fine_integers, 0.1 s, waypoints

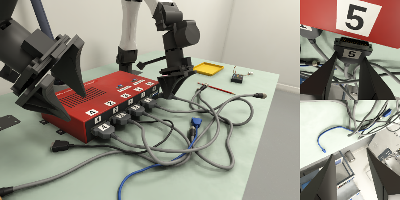R 370 -211 155, 52 50 -70, -29 87 41, 55. L 379 157 48, 35 -13 -93, 3 99 -12, 40. Camera 665 -405 334, -49 75 -44, 83 56 5
37047,-21072,15524,-1989,24371,6534,5539,37855,15699,4788,146,27752,-1776,4000

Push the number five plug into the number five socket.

37041,-21080,15524,-1986,24371,6533,5539,37706,15594,3779,106,27814,-286,3085
